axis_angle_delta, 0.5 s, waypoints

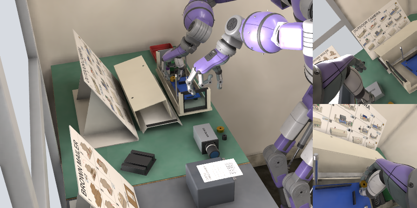R 507 -139 37, 0 0 -100, 82 -57 0, 19, tips 14 29 124, 24 63 125, 7 63 125, -10 40 66. L 474 156 146, 0 0 -100, -100 1 0, 75, tips 15 -2 125, 24 -92 126, 6 -92 125, -10 -40 66. Base. Camera 908 1471 959, -17 -83 -53, -97 24 -6

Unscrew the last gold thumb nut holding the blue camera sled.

right position: -0.1 0.0 0.0; rotation: 0.00 0.00 1.00 56.6; gripper: 0.3; thumb: 0.1 1.5 -0.3; index: -0.1 -0.5 -0.2; middle: -0.1 -0.7 -0.2; ring: 0.0 0.0 -0.5
left position: 0.0 0.0 0.0; gripper: 7.5; thumb: 0.0 0.0 0.0; index: 0.0 0.0 0.0; middle: 0.0 0.0 0.0; ring: 0.0 0.0 0.0
base: 0.0 0.0 0.0
